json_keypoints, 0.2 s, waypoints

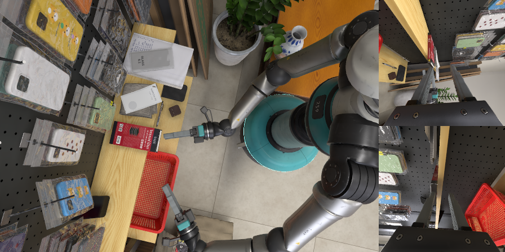R 499 151 -15, 94 35 -1, -1 0 -100, 34. L 453 330 68, 65 -76 -1, 1 0 100, 44. Camera 391 213 1002, 3 -12 -99, -98 -22 -1
{"right": {"points": [386.7, 109.0, -14.0, 499.2, 151.2, 12.0, 498.8, 151.2, -41.9]}, "left": {"points": [375.2, 420.9, 68.3, 453.2, 329.5, 99.7, 452.8, 329.6, 35.7]}}

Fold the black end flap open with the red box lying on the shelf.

{"right": {"points": [371.0, 102.2, 2.4, 485.0, 145.0, 22.1, 481.0, 143.7, -34.6]}, "left": {"points": [375.0, 420.9, 68.5, 453.1, 329.5, 99.8, 452.7, 329.6, 35.8]}}
